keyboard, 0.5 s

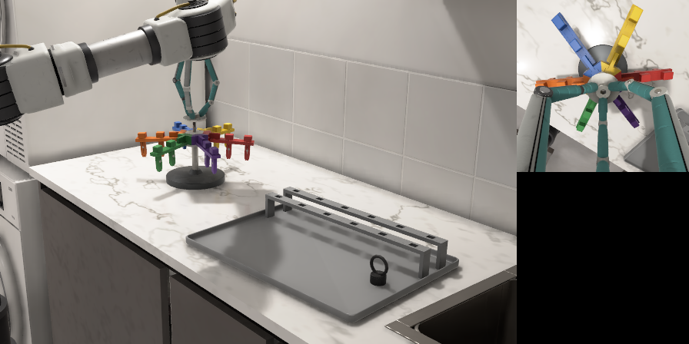R -157 411 1734, 0 100 1, 75 1 -66, 19, tips 0 -15 199, 14 8 199, -13 8 199. Base. Camera 588, 0 31 95, 100 0 0

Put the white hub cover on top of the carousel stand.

> a1 f5 s1 k1 x15
